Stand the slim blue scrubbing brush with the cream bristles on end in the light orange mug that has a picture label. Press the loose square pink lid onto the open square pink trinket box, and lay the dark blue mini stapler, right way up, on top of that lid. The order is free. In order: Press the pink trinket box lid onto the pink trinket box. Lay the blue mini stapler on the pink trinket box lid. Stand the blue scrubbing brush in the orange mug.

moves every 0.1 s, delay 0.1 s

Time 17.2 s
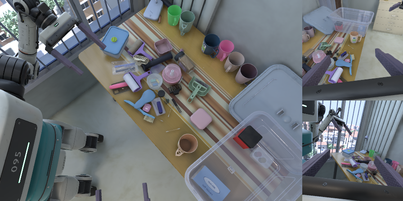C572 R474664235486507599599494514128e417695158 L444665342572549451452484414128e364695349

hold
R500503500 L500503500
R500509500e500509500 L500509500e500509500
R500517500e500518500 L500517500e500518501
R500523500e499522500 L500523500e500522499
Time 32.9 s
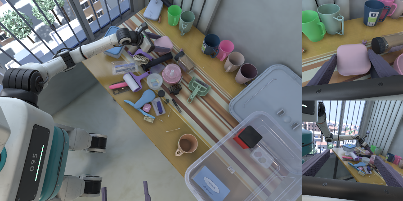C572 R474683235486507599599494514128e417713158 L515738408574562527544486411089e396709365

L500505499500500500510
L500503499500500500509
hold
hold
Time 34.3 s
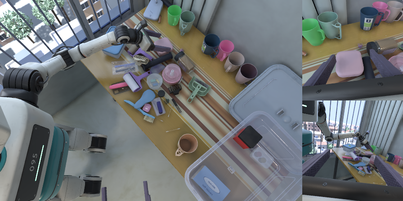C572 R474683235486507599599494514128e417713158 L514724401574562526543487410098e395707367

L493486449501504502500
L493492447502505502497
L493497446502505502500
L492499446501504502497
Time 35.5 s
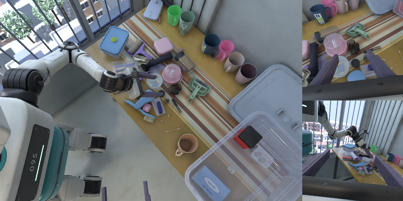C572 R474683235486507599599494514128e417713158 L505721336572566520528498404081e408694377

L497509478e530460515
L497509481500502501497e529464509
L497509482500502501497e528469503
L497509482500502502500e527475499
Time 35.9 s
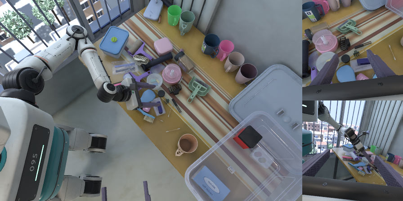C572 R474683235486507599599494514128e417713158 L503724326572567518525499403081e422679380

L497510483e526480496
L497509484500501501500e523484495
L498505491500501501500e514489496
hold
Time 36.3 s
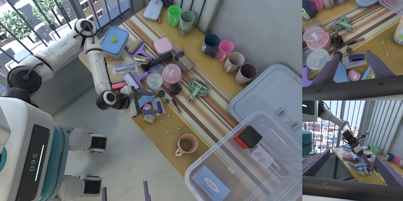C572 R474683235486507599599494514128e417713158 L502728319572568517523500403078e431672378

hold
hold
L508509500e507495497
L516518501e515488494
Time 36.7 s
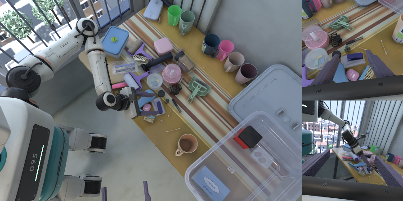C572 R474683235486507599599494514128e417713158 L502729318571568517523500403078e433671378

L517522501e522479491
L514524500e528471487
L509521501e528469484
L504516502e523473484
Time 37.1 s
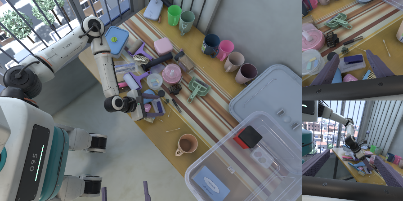C572 R474683235486507599599494514128e417713158 L509739318572568517523500403078e444660372

L501509502e513484490
hold
hold
L499500500500500500460
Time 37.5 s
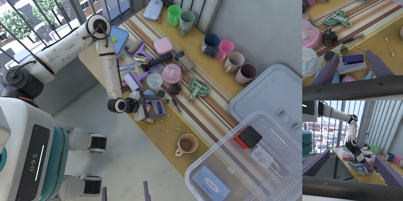C572 R474683235486507599599494514128e417714158 L510742319571568517523500403078e447655370

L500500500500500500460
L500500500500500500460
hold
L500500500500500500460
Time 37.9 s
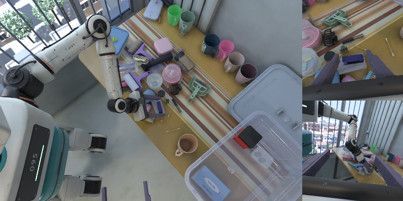C572 R474683235486507599599494514128e417714158 L510742319571568517523500403059e447656370

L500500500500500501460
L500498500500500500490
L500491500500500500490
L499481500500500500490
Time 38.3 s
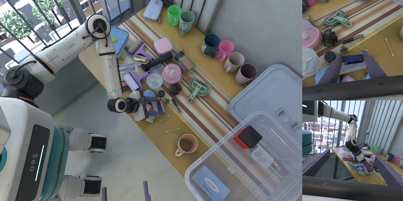C572 R474683235486507599599494514128e417714158 L510740319571568517523500403058e446655370

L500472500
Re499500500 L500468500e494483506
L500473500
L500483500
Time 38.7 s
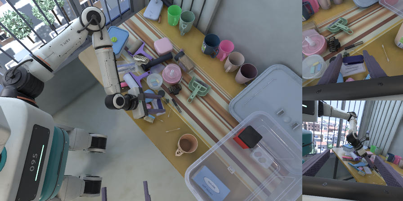C572 R474683235486507599599494514128e417713158 L510728319571568517523500403059e443649373

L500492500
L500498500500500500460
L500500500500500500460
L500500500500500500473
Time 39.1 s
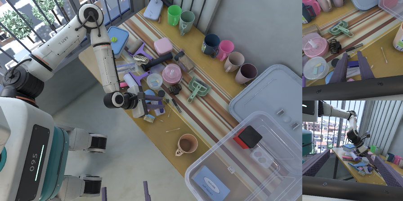C572 R474683235486507599599494514128e417713158 L510725319571568517523500403006e443648374

hold
L500501500500500500540
L500506501500501500540
L500511502500502500540
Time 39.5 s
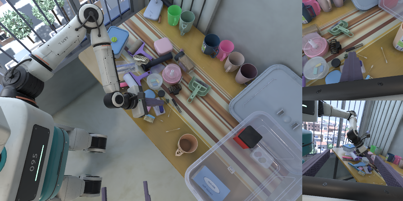C572 R474683235486507599599494514128e417713158 L510727319571568516522500403000e442648374

L500512503500502500540
L501509502500501500540
L500505500500501500540
L500501500500500500530
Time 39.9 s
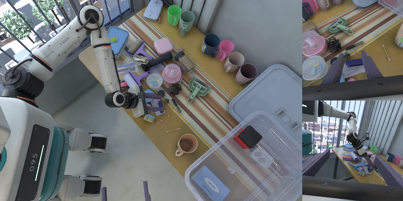C572 R474683235486507599599494514128e417713158 L510731320572568515520500402069e442650374

L500500500
hold
hold
hold
L501508500
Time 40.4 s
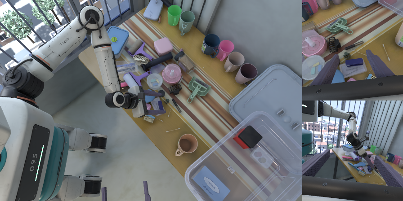C572 R474683235486507599599494514128e417713158 L510731320572568515521500402078e442650374

L502516501500501500500
L503520501
L503520500e508506493
L502517498e517491486
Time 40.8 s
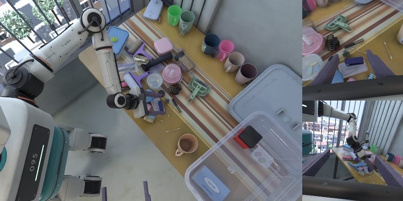C572 R474683235486507599599494514128e417714158 L511738320572568515520500402078e444654372

L502511500e521478479
L501505502e513483486
Le504493495
hold
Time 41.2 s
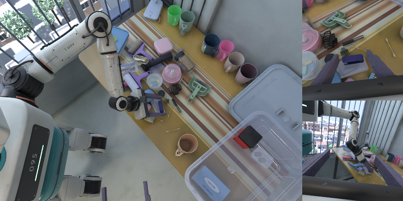C572 R474683235486507599599495514128e417714158 L512742320572568515520500402078e450647367

L500499500500500500460
L500500500500500500460
L500500500500500500460
hold
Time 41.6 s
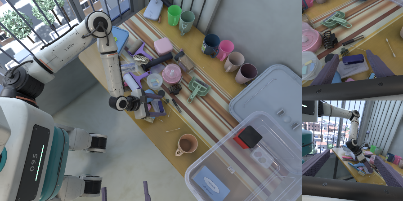C572 R474683235486507599599494514128e417714158 L512742320572568514520500402077e450647367

L500500500500500500460
L500500500500500500490
L500499500500500500490
L500491500500500500490e494501506
L500481500e488499512
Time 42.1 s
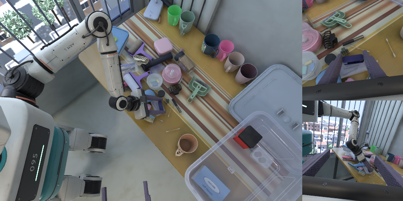C572 R474683235486507599599494514128e417713158 L512741320572568514520500402058e449647368

L499472500e483499516
L500468500e483500514
L500474501e487500510
L501483500e492501506
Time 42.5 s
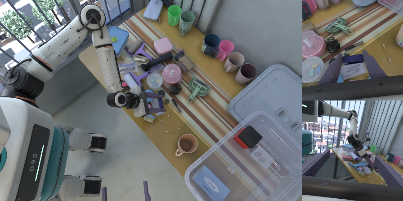C572 R474683235486507599599494514128e417713158 L511729320572568514520500402058e442647374

L501491500
hold
hold
hold
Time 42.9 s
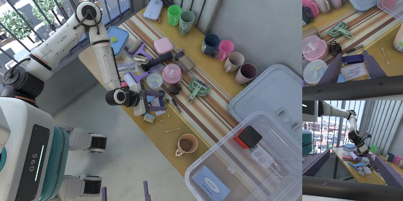C572 R474683235486507599599494514128e417713158 L512725320572568514520500402058e441647375

L500497510500498500500e492503506
L501493521500497500500e480506515
L501490534500495500500
L502488544500493500500
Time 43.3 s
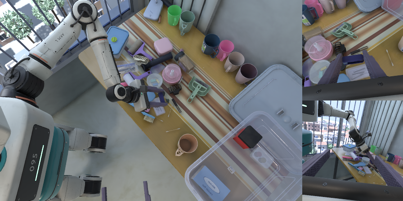C572 R474683235486507599599494514128e417714158 L512723329571568518524500403058e434648380

L502489550500492500500
L502492552501492500500
L502495554501492500500
L502497554500492499500
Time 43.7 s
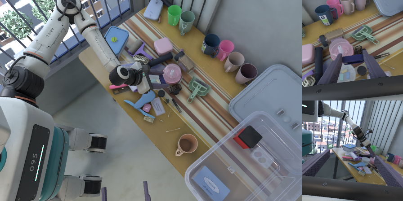C572 R474683235486507599599494514128e417713158 L513719352568568526536500407058e419650387

L502498554500492499500
L502500553501492500500
L502502553501492500500
L502504554500491500500
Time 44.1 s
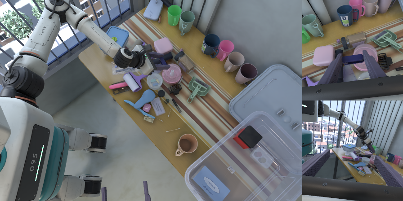C572 R474683235486507599599494514128e417713158 L515719376565568535547500412058e409652390

L502507553500491500500
L502509551500492500500
L501512547501493500500
L501513542500494500500
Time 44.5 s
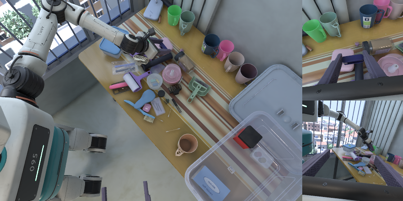C572 R474683235486507599599494514128e417713158 L516723399560568542557500418058e407653390

L501511530500496500500
L500507518501497500500
L500504508
L500501502
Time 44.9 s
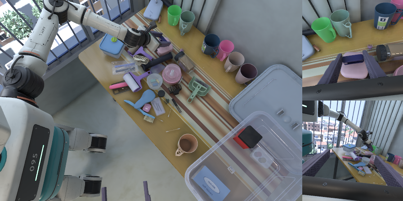C572 R474683235486507599599494514128e417713158 L516727409558568545561501421058e408653390

hold
hold
L500506500
L500512500
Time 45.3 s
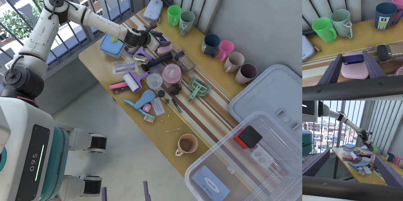C572 R474683235486507599599494514128e417713158 L516728408558568545561501421058e409653390

L500514500
L500512500
L500510499
L500508500499500500518
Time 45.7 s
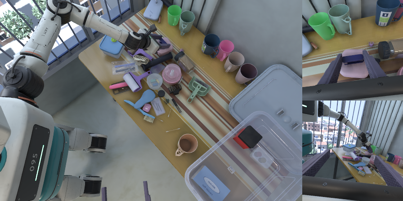C572 R474683235486507599599494514128e417713158 L516734408558568545561501421058e411654389

hold
L499502500500500500500
hold
hold
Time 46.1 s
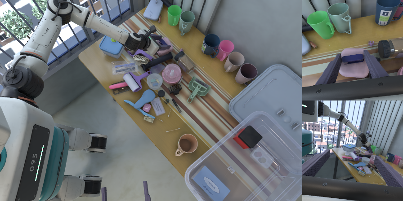C572 R474683235486507599599494514128e417713158 L516734408558568545561500421076e411654389

hold
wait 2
L500489500
L499478497500501500497
L493473487500506500500
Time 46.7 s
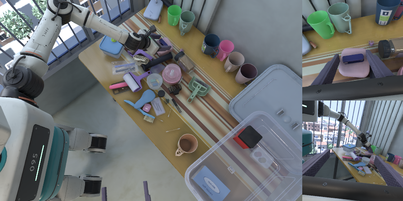C572 R474683235486507599599494514128e417713158 L516731408558568545561500421076e409653390

L487475475500511501500
L482480466500515501500
Re500500501 L479486460500517501492e462508501
L478491458499518501500
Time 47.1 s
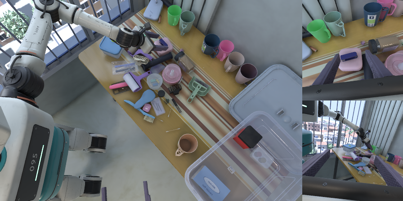C572 R474683235486507599599494514128e417713159 L509721396564568534546501411065e393655391

L478495456499519501495
L476499457500519502500
L476500457499519502496
L476500457499519502500
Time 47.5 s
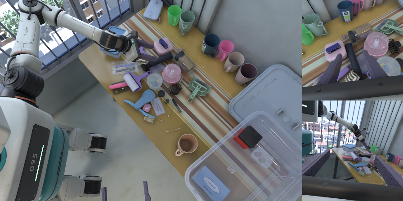C572 R474683235486507599599494514128e417713159 L499719377570570515519502402056e380657390

L476501457499519501496
L476502456500519501500e479498495
L475502457500519501496e482498494
L475505457499519502500e485494496
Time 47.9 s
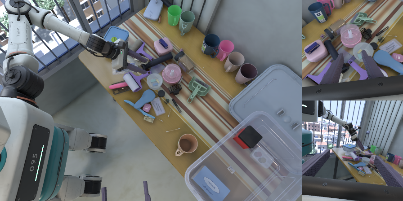C572 R474683235486507599599494514128e417714159 L488719358570571495490502401048e370656387

L475509457499519502496e491493497
L474515458499518502500
L475519459499518502497
L478521464500516501500
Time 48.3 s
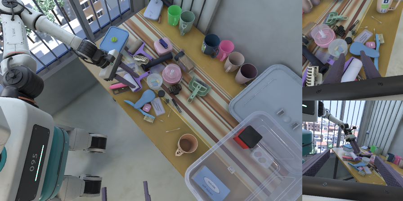C572 R474683235486507599599494514128e417713159 L476724340564573475463501407041e367652387

L482521471500513501500
L487516479499509501500
L492510487499506501500
L496505494
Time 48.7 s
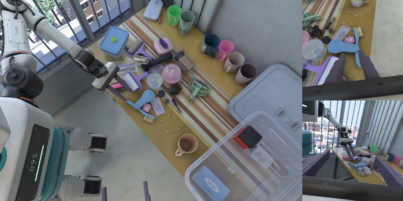C572 R474683235486507599599494514128e417713159 L469731328558573464447500415041e371651388

hold
hold
L500500500
L500502500500500500495
L504510497
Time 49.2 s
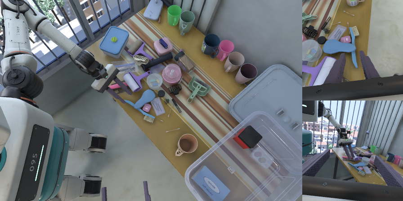C572 R474683235486507599599494514128e417713159 L468732327557573463446500416041e371651388

L508518495501500500493
L508523495
L506524496
L504520496
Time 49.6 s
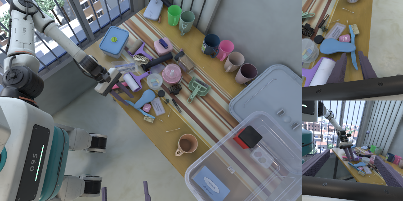C572 R474683235486507599599494514128e417713159 L471741325557573463446500416034e380656390

L503515498
L501508499
hold
hold
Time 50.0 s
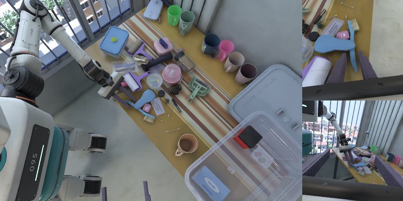C572 R474683235486507599599494514128e417713159 L472746325557573463446500416034e384658390

L500500501499499500466
hold
L500500500500500500500
hold
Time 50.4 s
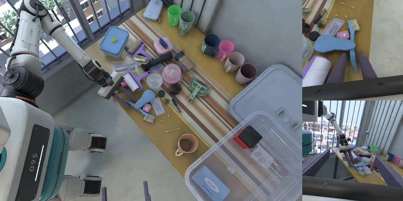C572 R474683235486507599599494514128e417713159 L472746325558573463447500415026e383658390

hold
hold
L500500499
L496500494
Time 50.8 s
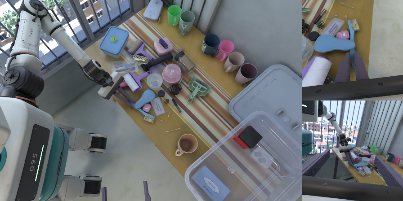C572 R474683235486507599599494514128e417713159 L472746325557573463446500416013e383658390

L493498488
L495491485e503500500
L501482485e508493502
L508475488e510491502
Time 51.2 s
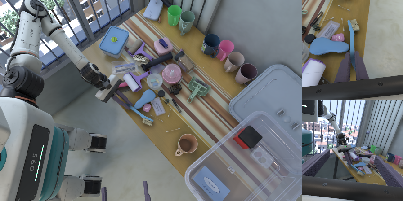C572 R474683235486507599599494514128e417714159 L470742319557573464446500416013e384658390

L512471490e510491502
L510476492
L507484495
L504491498
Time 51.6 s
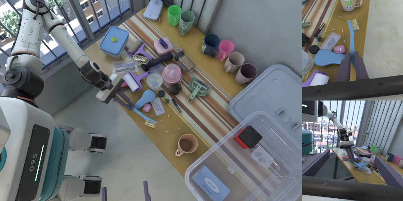C572 R474683235486507599599494514128e417713159 L474732315557574463446500416013e388655391

hold
hold
hold
L503498498503503499500
L506494495506506499500
